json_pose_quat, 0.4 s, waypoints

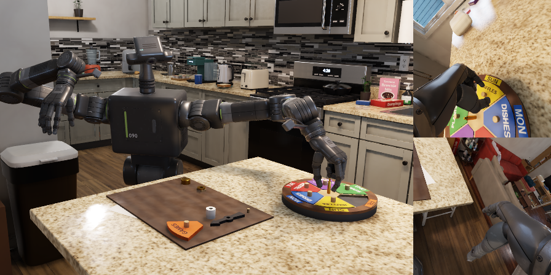R 410 -155 193, 0 0 -100, 100 0 0, 96, tips 15 -12 123, 21 106 124, 4 106 125, -13 107 122, -28 104 102. L 471 680 84, 1 -2 -100, -54 -84 1, 15, tips 15 -26 124, 15 -68 125, 6 -44 74, -10 -40 66, -22 -40 59. Base. Camera 1620 566 484, -95 -19 -23, -20 98 1
{"right": {"position": [0.410, -0.155, 0.193], "rotation": [0.000, 0.707, 0.707, -0.002], "gripper": 0.096, "thumb": [0.015, -0.012, 0.123], "index": [0.021, 0.106, 0.124], "middle": [0.004, 0.106, 0.125], "ring": [-0.013, 0.107, 0.122], "little": [-0.028, 0.104, 0.102]}, "left": {"position": [0.471, 0.680, 0.084], "rotation": [0.006, 0.959, -0.282, 0.009], "gripper": 0.015, "thumb": [0.015, -0.026, 0.124], "index": [0.015, -0.068, 0.125], "middle": [0.006, -0.044, 0.074], "ring": [-0.010, -0.040, 0.066], "little": [-0.022, -0.040, 0.059]}, "base": [0.000, 0.000, 0.000]}

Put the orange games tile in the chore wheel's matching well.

{"right": {"position": [0.411, -0.155, 0.193]}, "left": {"position": [0.555, 0.535, 0.103], "rotation": [0.006, 0.878, -0.479, 0.002], "ring": [-0.010, -0.041, 0.066], "little": [-0.021, -0.039, 0.059]}}
